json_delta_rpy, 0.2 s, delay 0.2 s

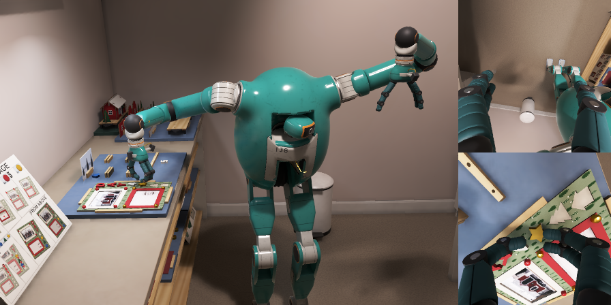R 66 -592 44, 2 1 -100, 71 70 2, 24, tips 0 -21 130, 12 20 131, -12 20 131. L 268 348 335, 0 0 -100, 0 -100 0, 126, tips 0 75 145, 12 -74 147, -12 -74 147. Base. Camera 1666 -434 745, -93 11 -35, 13 99 -3

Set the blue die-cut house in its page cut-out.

{"right": {"position": {"x": -31.3, "y": -45.4, "z": 0.4}, "rotation": {"roll": 0.1, "pitch": 0.0, "yaw": -8.6}}}
